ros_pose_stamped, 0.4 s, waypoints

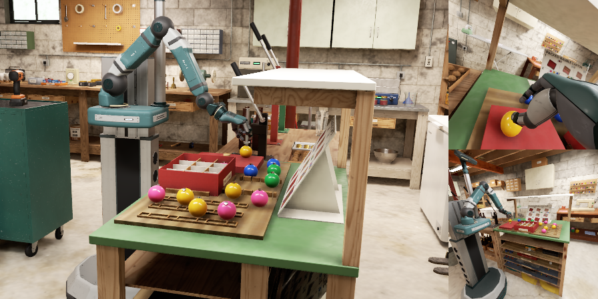R 101 613 966, -22 38 -90, 45 86 25, 14, tips 15 26 124, 16 66 125, 6 44 73. Base. Camera 1992 893 1308, -96 -19 -20, -20 98 3
pose: {position: {x: 0.1015, y: 0.6134, z: 0.9655}, orientation: {x: -0.209, y: -0.951, z: -0.167, w: 0.153}}
gripper: {position: 0.0143}
thumb: {thumb_x: 0.0152, thumb_y: 0.0257, thumb_z: 0.1238}
index: {index_x: 0.0157, index_y: 0.0663, index_z: 0.1252}
middle: {middle_x: 0.0064, middle_y: 0.0437, middle_z: 0.0730}
base: {forward: 0.0000, left: 0.0000, turn_left: 0.000}

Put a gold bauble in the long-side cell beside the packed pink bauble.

pose: {position: {x: 0.1015, y: 0.6139, z: 0.9587}, orientation: {x: -0.128, y: -0.986, z: -0.087, w: 0.067}}
gripper: {position: 0.0111}
thumb: {thumb_x: 0.0149, thumb_y: 0.0280, thumb_z: 0.1239}
index: {index_x: 0.0154, index_y: 0.0655, index_z: 0.1249}
middle: {middle_x: 0.0064, middle_y: 0.0437, middle_z: 0.0740}
